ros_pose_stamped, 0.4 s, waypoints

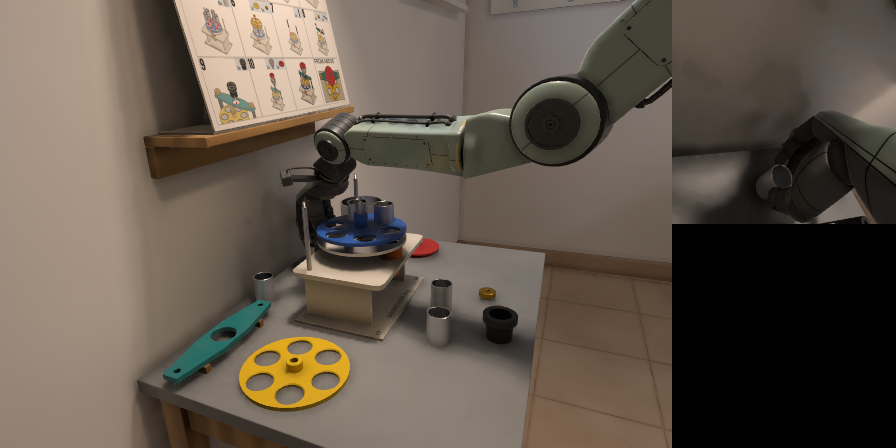R 694 -400 63, 1 0 -100, 50 -87 1, 28, tips 20 33 148, 30 81 149, 8 80 149, -14 50 71. Camera 500 439 397, 17 -93 -32, -99 -15 -6
pose: {position: {x: 0.6944, y: -0.3995, z: 0.0633}, orientation: {x: 0.966, y: 0.258, z: 0.002, w: 0.003}}
gripper: {position: 0.0283}
thumb: {thumb_x: 0.0196, thumb_y: 0.0330, thumb_z: 0.1483}
index: {index_x: 0.0303, index_y: 0.0810, index_z: 0.1495}
middle: {middle_x: 0.0078, middle_y: 0.0798, middle_z: 0.1492}
ring: {ring_x: -0.0136, ring_y: 0.0500, ring_z: 0.0707}

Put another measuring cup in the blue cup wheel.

pose: {position: {x: 0.6975, y: -0.3846, z: 0.1142}, orientation: {x: 0.958, y: 0.281, z: 0.049, w: 0.036}}
gripper: {position: 0.0139}
thumb: {thumb_x: 0.0206, thumb_y: 0.0460, thumb_z: 0.1448}
index: {index_x: 0.0295, index_y: 0.0753, index_z: 0.1480}
middle: {middle_x: 0.0078, middle_y: 0.0751, middle_z: 0.1476}
ring: {ring_x: -0.0136, ring_y: 0.0509, ring_z: 0.0684}
